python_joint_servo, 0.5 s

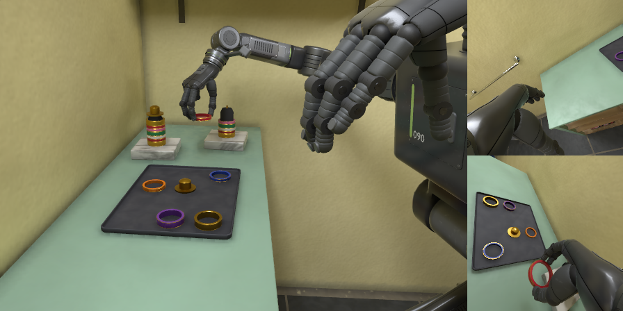R joints 94 77 -72 91 105 -68 -23, 513 -411 926, -1 4 -100, 81 59 1, 51, tips 15 14 124, 24 81 125, 6 80 125, -10 41 59, -22 41 53. L joints 10 116 35 122 106 -75 45, 396 301 1092, 0 0 -100, -100 0 0, 96, tips 15 12 123, 21 -106 124, 4 -106 125, -13 -107 122, -28 -104 102. Torso joints 185. Base. Camera 562 578 1179, -13 -92 -36, -99 13 2
right.servo_j([1.635, 1.348, -1.258, 1.582, 1.838, -1.193, -0.410])
right.gripper.move(0.051)
right.move_thumb(0.015, 0.014, 0.124)
right.move_index(0.024, 0.081, 0.125)
right.move_middle(0.006, 0.080, 0.125)
right.move_ring(-0.010, 0.041, 0.059)
right.move_little(-0.022, 0.041, 0.053)
left.servo_j([0.168, 2.033, 0.604, 2.123, 1.847, -1.310, 0.789])
left.gripper.move(0.096)
left.move_thumb(0.015, 0.012, 0.123)
left.move_index(0.021, -0.106, 0.124)
left.move_middle(0.004, -0.106, 0.125)
left.move_ring(-0.013, -0.107, 0.122)
left.move_little(-0.028, -0.104, 0.102)
torso.move(0.185)
base.move(0.000, 0.000, 0.000)

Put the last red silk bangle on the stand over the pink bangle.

right.servo_j([1.608, 1.538, -1.191, 1.435, 1.985, -1.351, -0.705])
right.gripper.move(0.037)
right.move_thumb(0.015, 0.019, 0.124)
right.move_index(0.024, 0.078, 0.125)
right.move_middle(0.006, 0.077, 0.124)
right.move_ring(-0.010, 0.041, 0.060)
right.move_little(-0.021, 0.041, 0.054)
